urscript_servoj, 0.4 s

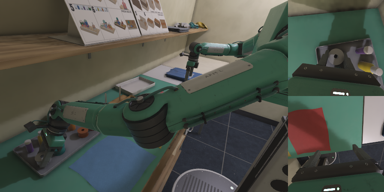R joints 30 67 -44 121 -113 90 -135, 446 -366 163, 0 0 -100, 0 -100 0, 110. L joints 56 39 -71 47 41 -66 -91, 725 561 21, 17 47 -87, 94 -35 -1, 46. Torso joints 736. Base. Camera 237 743 546, 39 -79 -48, -86 -49 10
servoj([0.5203, 1.1716, -0.7598, 2.1091, -1.9688, 1.5788, -2.3630]) # right
rq_move(0) # right
servoj([0.9746, 0.6734, -1.2465, 0.8141, 0.7108, -1.1450, -1.5884]) # left
rq_move(149) # left
set_torso([0.736])
set_base([0.000, 0.000, 0.0000])

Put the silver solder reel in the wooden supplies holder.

servoj([0.9772, 0.6750, -1.2457, 0.8189, 0.7110, -1.1520, -1.5895]) # left
rq_move(172) # left
set_base([0.000, 0.000, -0.0003])
